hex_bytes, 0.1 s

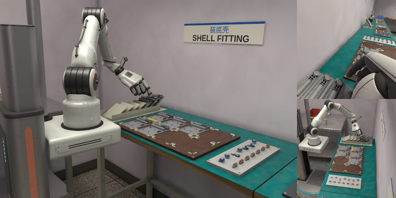R -32 355 1640, 38 86 33, 73 -6 -68, 72, tips 22 2 176, 21 130 178, 9 62 105, -14 57 94, -31 56 84. Base. Camera 456, 0 23 97, 100 -2 0

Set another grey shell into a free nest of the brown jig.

8027FA808800800800789800800800800800800800800800800800800800800800800800800
